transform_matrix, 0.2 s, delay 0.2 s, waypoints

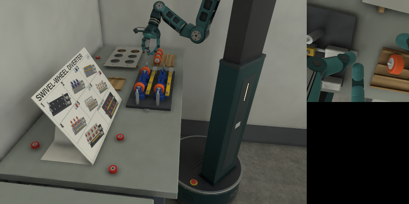R 359 187 120, 6 7 -100, 42 -91 -4, 44, tips 0 -12 152, 58 34 153, -11 6 153. Base. Camera -655 1026 632, 64 -54 -55, -65 -76 1
matrix: 0.905 0.422 0.056 0.359 0.418 -0.906 0.075 0.187 0.083 -0.044 -0.996 0.120; gripper: 0.044; thumb: 0.000 -0.012 0.152; index: 0.058 0.034 0.153; middle: -0.011 0.006 0.153
base: 0.000 0.000 0.000

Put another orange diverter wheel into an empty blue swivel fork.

matrix: 0.939 0.331 0.089 0.418 0.325 -0.943 0.076 0.120 0.109 -0.042 -0.993 0.108; gripper: 0.045; index: 0.058 0.033 0.153
